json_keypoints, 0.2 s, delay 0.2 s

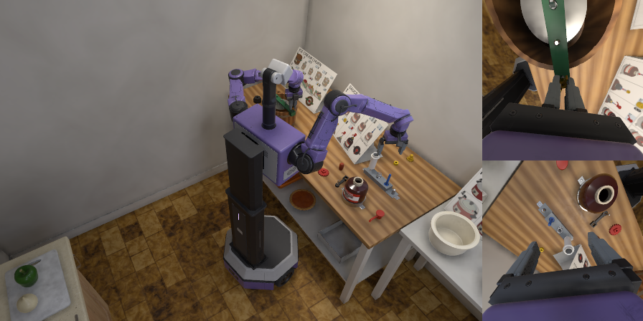R 470 -420 1095, 0 0 -100, -76 64 0, 94. L 465 221 1013, 0 0 -100, 88 -48 0, 14. Base. Camera -828 -896 2335, 42 54 -73, 76 -65 -4
{"right": {"points": [469.7, -420.0, 1214.9, 513.7, -456.7, 1095.1, 426.6, -383.3, 1094.8]}, "left": {"points": [465.0, 221.0, 1132.6, 480.1, 212.9, 1012.6, 449.8, 229.2, 1012.6]}, "base": [0.0, 0.0, 0.000]}

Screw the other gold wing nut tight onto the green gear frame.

{"right": {"points": [469.8, -420.0, 1214.9, 513.8, -456.7, 1095.0, 426.6, -383.3, 1094.7]}, "left": {"points": [465.5, 221.0, 1119.4, 474.2, 216.3, 999.4, 456.5, 225.9, 999.5]}}
